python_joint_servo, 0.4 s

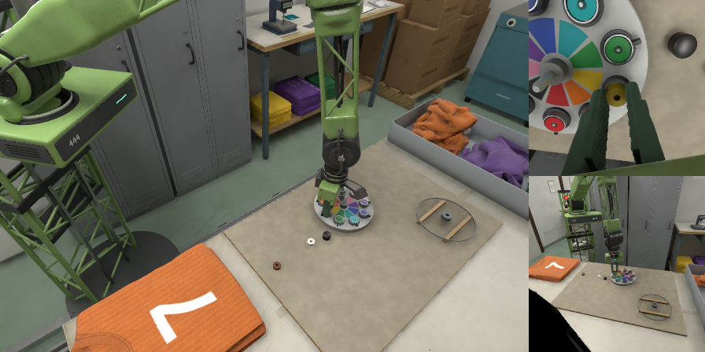R joints -5 61 109 0 11 18, 810 70 39, 0 0 -100, -23 -97 0, 19. Torso joints 849. Base. Camera 779 -555 741, -18 71 -68, 97 24 -1
arm.servo_j([-0.092, 1.062, 1.898, 0.009, 0.184, 0.316])
arm.gripper.move(0.019)
torso.move(0.849)
base.move(0.000, 0.000, 0.000)

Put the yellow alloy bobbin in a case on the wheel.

arm.servo_j([-0.092, 1.067, 1.897, 0.009, 0.179, 0.316])
arm.gripper.move(0.015)
